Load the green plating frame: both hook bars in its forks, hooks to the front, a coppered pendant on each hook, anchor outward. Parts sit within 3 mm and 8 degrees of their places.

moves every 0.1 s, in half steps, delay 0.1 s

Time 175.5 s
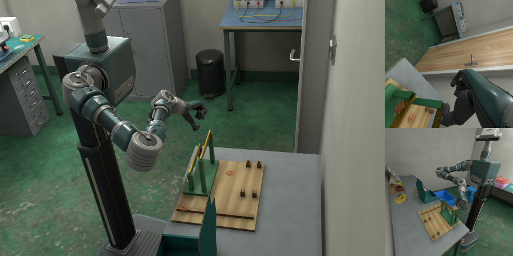C535 R483733589551585485535496594028t516517607i516577608m506544574r490540566l478540559e437683493

R572512455505486535500e519396504
R567522456503486534500e513452506
R563532458506486533500e509520511
R551552462506482533500e504574512
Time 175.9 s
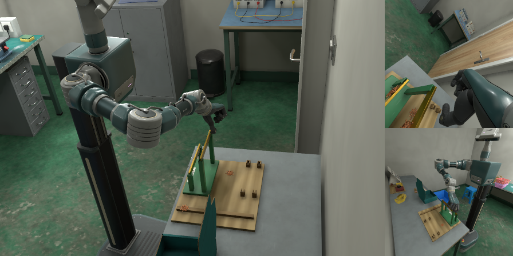C535 R497735581529595491527501596028t516517607i516577608m506544574r490540566l479539560e441663493

R535578463508480535500e507594525
R518600471508480535500
R506610477506480533500
R500614483504482529500
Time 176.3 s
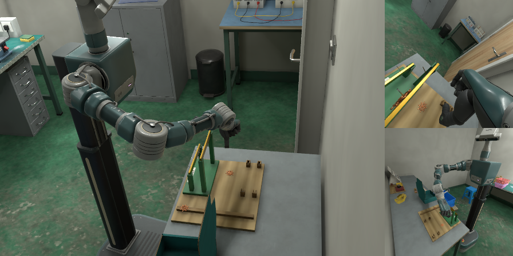C535 R505749573506600499514500599028t516517607i516577608m506544574r490540566l479539560e443679497

R499614484502484526500
R497604486502488521500e520560570
R498588492501490516500
R499564494
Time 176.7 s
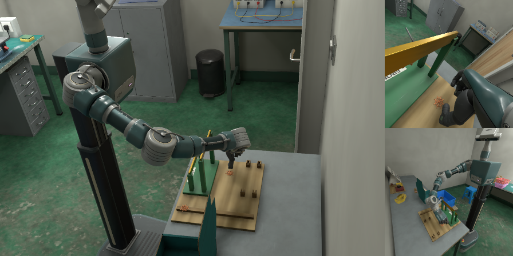C535 R504772570486599501503499600028t516517607i516577608m506544574r490540566l479539560e446695510

R498542499499498502500
R498520499
hold
hold
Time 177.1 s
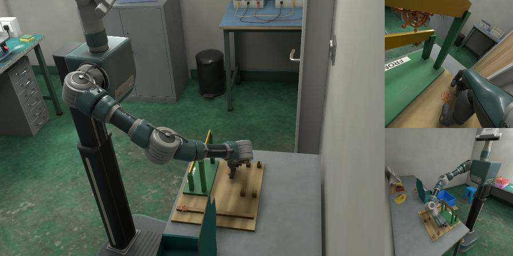C535 R504782569482598502500498600028t516517607i516577608m506544574r490540566l479539560e447701517

hold
hold
R499510502t500504500i500497500
R497520501t501506500i501495500
R496518502
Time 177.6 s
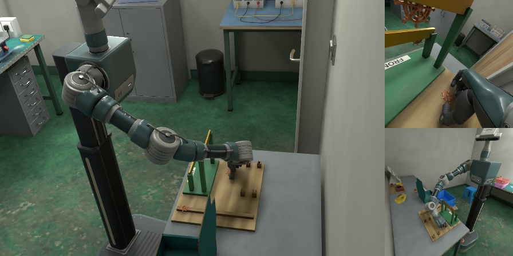C535 R504783569483598501501499600026t516519607i516576608m506544574r490540566l479539560e447701518

Ri500495500
R498502503i500496500
hold
R498502503t499499499i500498499
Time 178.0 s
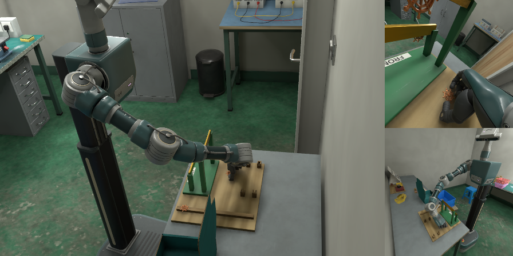C535 R504784569483599501501499600019t517522607i517570608m506544574r490540566l479539560e447702519

Rt500507498i502491497m500500498r500500498l500501498
Rt501515495i503485493m500500497r500500497l500500497
Rt501519494i503482492m500500497
R498498503t501518494i503483492m500500497r500500497l501500497
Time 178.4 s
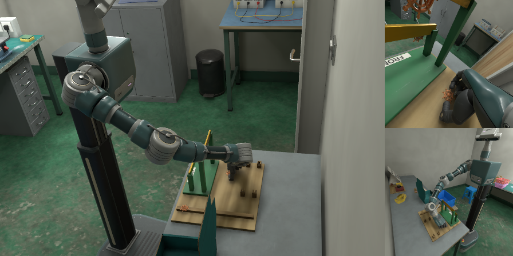C535 R504784569483599501501499600019t517522607i518569607m506544572r490540564l479539557e447702519

R498490503t501517494i503483493m500500497r500500497
R496470502498498499500t501515494i503485493m500500497l501501498
R497444501498496496500t500511496i501489496m500500497r500500497l500501498
R495418497496494488500t500506497i500494497m500500497l500500498e497448444
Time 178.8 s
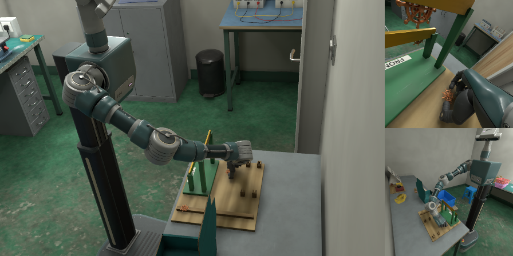C535 R504781569483599500500500600019t517522607i518568608m506544568r490540561l479540555e447701517

R493400495495490482500t500504498i500495498m500500497r500501497l500500498e494434435
R493386493493486478500m500500497l500501498e491424436
R492384494490484476500t500503498i501495498m500501499l500501499
R490382493488484475500i501496498r500502500l500501500
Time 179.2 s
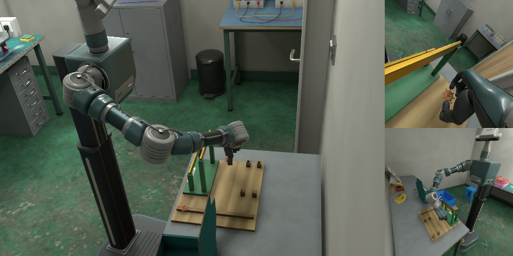C535 R503760567497600496492504600019t518522607i517569608m506544564r490541558l479541552e446688505

R486386500487484474500t499502498m500500502r500501501l500500501
R473396508486482468500e483422461
R458412519482482463500t499503498i500494498
R438434533476482457500
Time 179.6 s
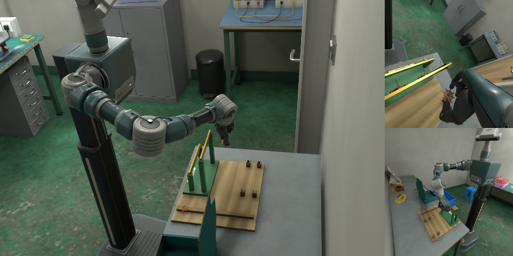C535 R500738566519597487482517597019t517523607i517570608m506544566r490542558l478541553e442673495

R424452547474482450500t500504499i501493498m500500499r499501499
R414466555472482449500m500501498r499501498l500501499
R415476553470484448500t500503499
R429496543470486448500
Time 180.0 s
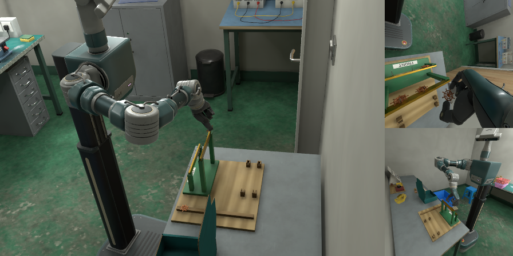C535 R486728574553581474481541589019t517522607i517569608m506545564r490543557l478541552e440659492

R447518531470488445500t499504498m500500499
R467542516471492446500t499505498i501493497
R483558507473494447500l501500499
R497558501478494458500m500500499
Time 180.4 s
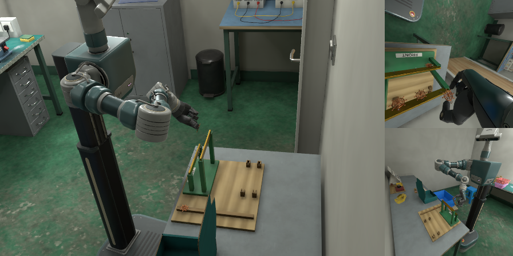C535 R478732578580549466495562578019t517522607i517569608m506545563r490543557l478542552e447664499

R504548498483496469500t500506498i501492497r500501499
R509530497491498482500t500505498i501493497
R510518500t500503498i501495498
Rt500502498i501496498m500500502r500499501l500499502
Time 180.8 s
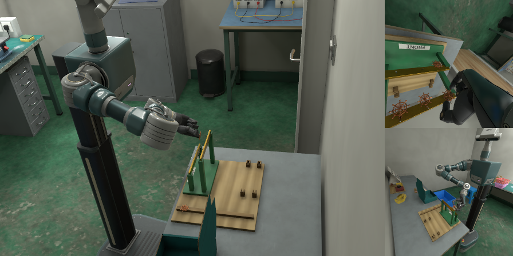C535 R479740578588530464506569572019t517522607i517569608m506545563r490543556l478542551e450677505

Rm500499503r500499502
Rm500499503r500499503l501499502
R499500502498500499500i501494498
Rt500503499r500499500
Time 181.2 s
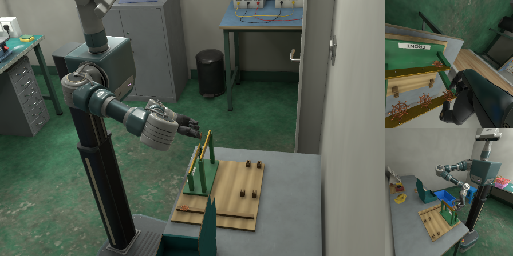C535 R480740578588530464506569572019t517523607i517569608m506544566r490542559l479541553e449677505

Rm500501499r500500499l500501499
Rr500501498
Rm500501498
Rt499503498m500500499
hold
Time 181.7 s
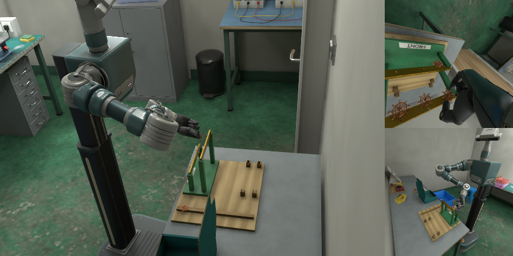C535 R479740577589529464506570571019t518522607i517569608m506545565r490543557l478541552e450677505

hold
R502500504m500500501
R505504506e493514495
R508506506e488522492
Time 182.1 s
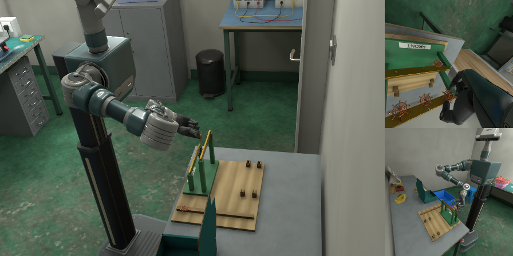C535 R480741577589529464506570571019t517523607i517569608m506545564r490543557l478541552e450677505

R509508501e486522488
R508508498
R510508500
R510506500
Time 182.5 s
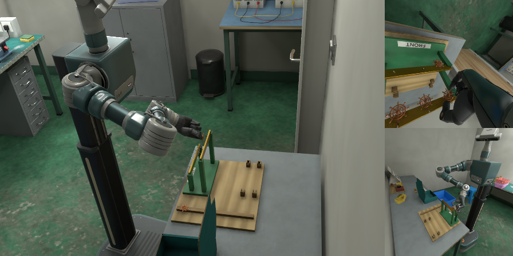C535 R482742577589529464506570571019t517523607i517569608m506545565r490543557l478541552e448681504

R510508500
hold
R502502501
hold
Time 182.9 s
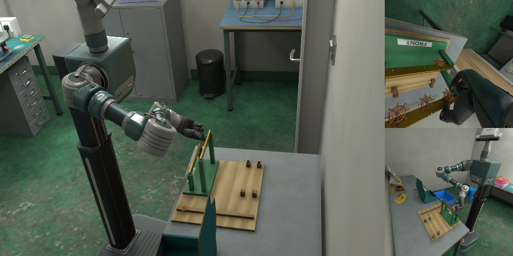C535 R484743577589529464506570571019t517523607i517569608m506545565r490543557l478541552e447681503

Rr500499501l500500501
R501500503t500502499i501496499
Rt500501500i500499500r500501500l501500500
R501502503t500499500i500501500r500501499l500500499
R501502503t500498500
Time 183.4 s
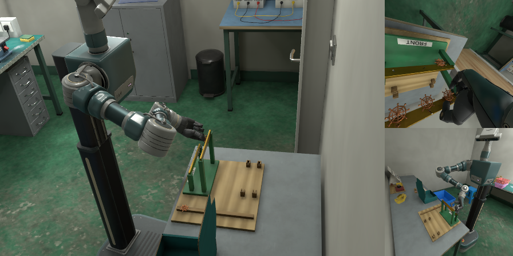C535 R484744577589529464506570571019t517523607i517569608m506545565r490543558l478541552e447681503

Rt500497500i500503500
Rt499494500i499507499m500499504r500500502l500500502
R498500503t499496500m500499506r500498506l501498505
R495498504m500499507r500499504l501499503
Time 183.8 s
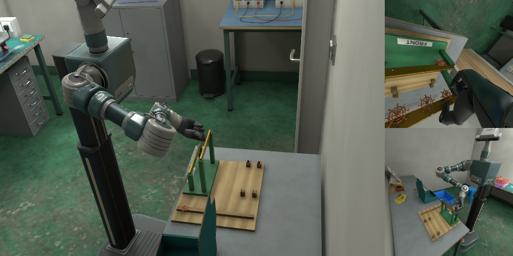C535 R484744577589529464506570571026t517518607i517574608m506544567r490543558l478541553e447681503

R488492506m500500505r500500503l500500502
R478484507m500500503r500500502l501499503
R471478507501500503500
R466474496506502512500m500500501r500500502l501499503
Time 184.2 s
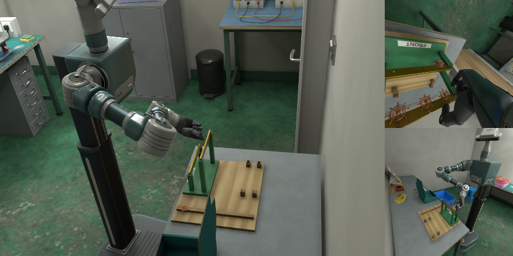C535 R481742578589529464506570571028t516517607i516577607m506544573r490542563l479539557e447682504

R466472482511504522500r500500502
R467472460518506537500r500499501l500500501
R467472446523506548500r500499501
R468476434529510554500
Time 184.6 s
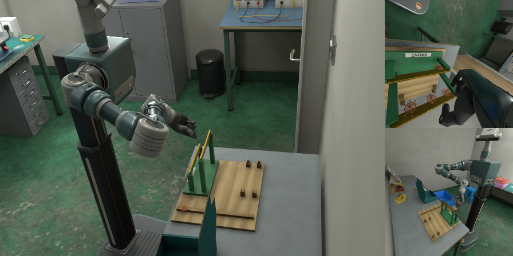C535 R474737572580549465495563578028t516517607i516577607m506544574r490541565l479539559e443675496

R467484428532512552500
R468498420537518545500
R468514410540522537500
R466528401541528528500
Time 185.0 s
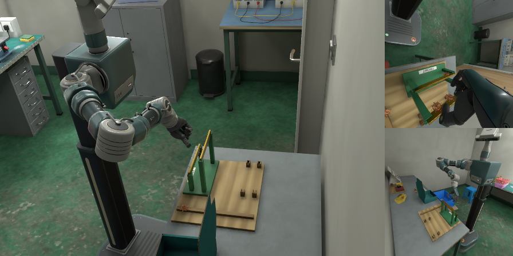C535 R467736557555579474485540591028t516517607i516577607m506544574r490541566l479539559e422661478

R466538398540532523500
R469548401538538522500e376506473
R473558409533540525500
R483574423528540529500
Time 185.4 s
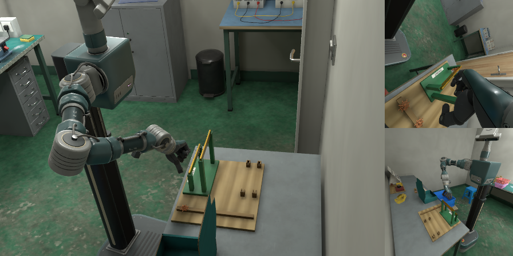C535 R460745536536593488504511599028t516517607i516577607m506544574r490541566l479539559e393661469

R490590440525540534500
R500600458519536535500
R503602471515532535500e543544508
R504590483511524527500
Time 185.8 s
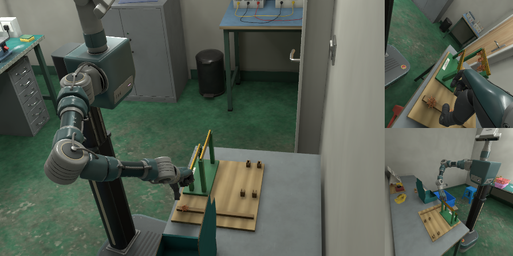C535 R458764525511599497529499596028t516517607i516577607m506544574r490541566l479539559e389668468

R504574491506516516500
R498550499
R499530502499502502500
R499512502
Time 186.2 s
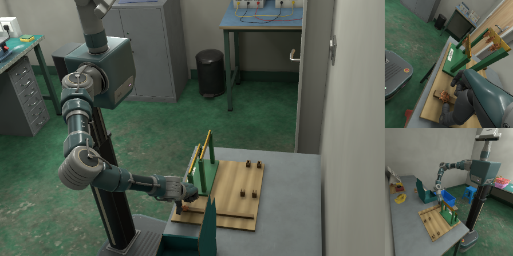C535 R458778523500600501538499592028t516517607i516577607m506544574r490541566l479539559e396677470

hold
hold
hold
R498508503t500506499i500495500
R498518503
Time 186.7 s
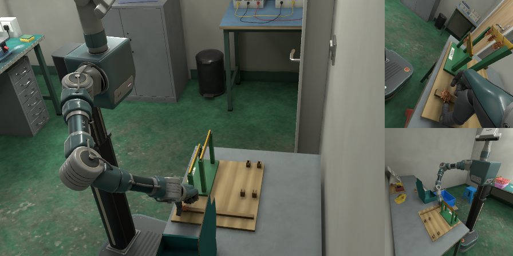C535 R458779522500600501538500592028t516517607i516577607m506544574r490541566l479539559e396678471

R498516503i500495500
R501508503i501495500
hold
R499500502t501501500i500500501
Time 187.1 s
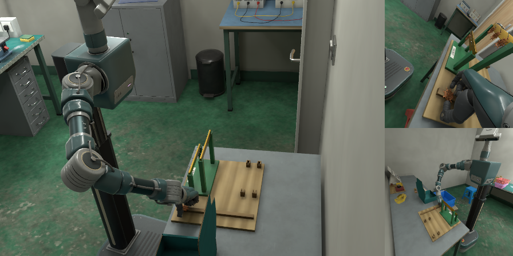C535 R458782523500600501538499592019t516522606i517570607m506544574r490541566l479539559e397679471

Rt500501500i500497499m500500499l500500499
Rm500500498r500500499
Rt500503499i501494498r500500498l500501498
Rm500500498
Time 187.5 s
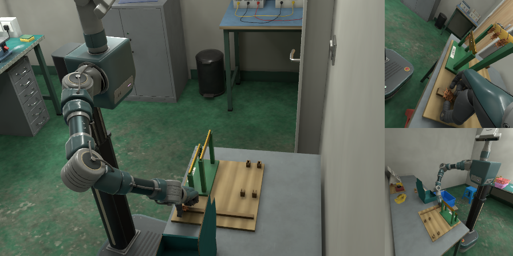C535 R458782522500600501538499592019t516522606i517569607m506544573r490541565l479539559e397680471

R498494503t500504499i501494499m500500498r500500498l500501498
R498488503t500505498m500500498r500500498
R497468508499500497500i501493498m500500498l501500498
R495448514499502494500t500506498i501492497m500500498r500501498e482464490
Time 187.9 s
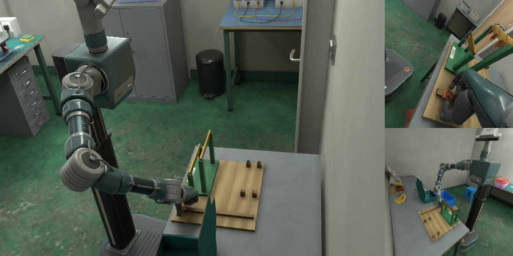C535 R458780522500600501538499592019t517523607i517569608m506544570r490541563l478540556e397679471

R490424522495504487500t500506498m500500498r500501498l500500498e463452487
R483408535493508478500t500507497i501491496m500500497r500501498l500501498e436458487
R478398543492510473500t501508497i502490496m500500497r499501497e415468490
R476398549492508470500m500500497l500501498e417478496
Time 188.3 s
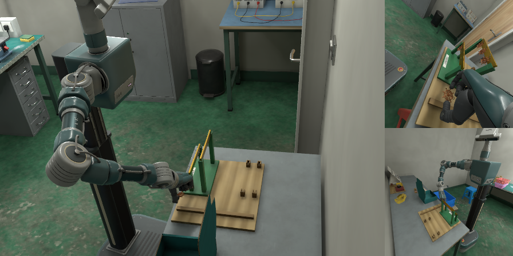C535 R456764527511599497541498591019t517523607i517569608m506544567r490542560l479540554e389671469

R479412556489504466500m500500497r500501497e424496501
R485432560487498462500t500508497m500501498l500501498e441514505
R493466563484490460500t499507497i501491496m500501498r500501498e464542509
R502492564482484459500e482562512
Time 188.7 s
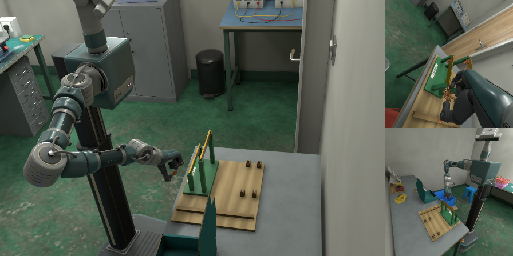C535 R452748537535593489542495591019t517523607i517569608m506544564r490543557l478542552e374669468

R507514568481484458500
R510522573481486458500
R513528580481488458500
R520534587480490455500
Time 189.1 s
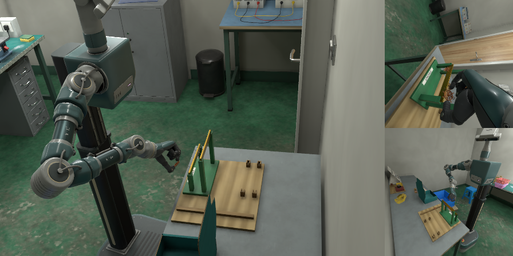C535 R455750551561577484531496595019t516523607i517569608m506545563r490543556l478542551e373685471

R524540592481494453500
R525536580484496460500
R524530558488496472500
R520522528491498484500e512534525
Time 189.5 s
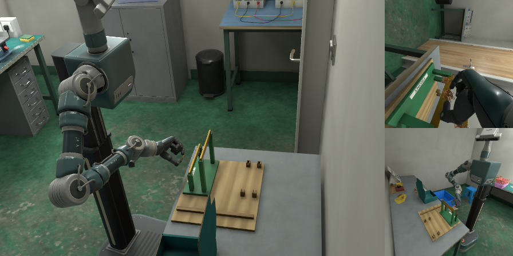C535 R461756567581555479527498596019t516523607i517569608m506545563r490543556l478542551e376709483

R513514509e509512508
R506506502
hold
hold
